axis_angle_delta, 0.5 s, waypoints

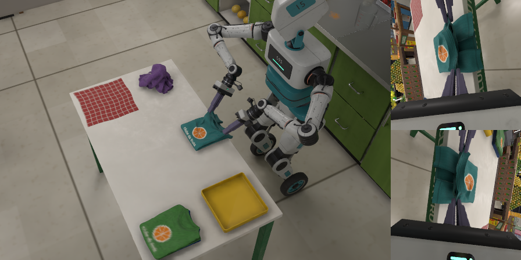R 497 -85 860, 69 24 -68, 70 -1 71, 4. L 498 88 860, 69 -24 -68, -70 0 -71, 4. Base. Camera 1265 1263 2557, -28 -57 -77, -89 45 -1

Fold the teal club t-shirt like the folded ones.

right position: -0.6 0.1 -0.9; rotation: 0.00 -1.00 -0.01 3.4; gripper: 0.6
left position: -0.5 0.0 -0.8; rotation: -0.03 -1.00 0.02 3.5; gripper: 0.0
base: 0.1 0.0 0.0
